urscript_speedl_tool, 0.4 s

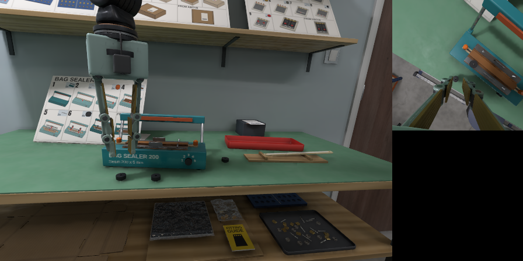R -181 146 441, -1 100 0, 86 1 51, 33. Base. Camera 237, 1 23 97, 100 -4 0

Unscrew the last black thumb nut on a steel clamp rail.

speedl(in_tool([0.045, 0.027, -0.057, 0.00, 0.01, 1.38]), a=5)
rq_move(208)
set_base([0.000, 0.000, 0.000])
